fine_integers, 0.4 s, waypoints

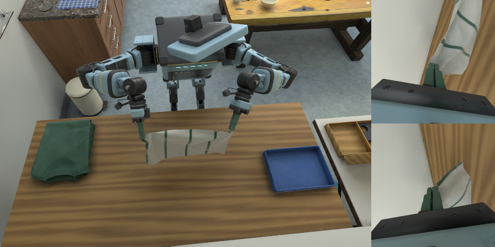R 596 -266 351, 71 1 -70, -70 -1 -71, 2. L 597 123 348, 70 -37 -61, -67 -6 -74, 2. Base. Camera 1017 -134 1172, -49 6 -87, 11 99 1
59591,-26617,35073,-17636,17464,-7258,216,59666,12290,34758,-17103,19145,-11890,183,0,0,0

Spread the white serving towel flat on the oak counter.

59783,-26462,35074,-17643,17442,-7314,307,59862,12446,34761,-17112,19138,-11890,0,-8,8,0
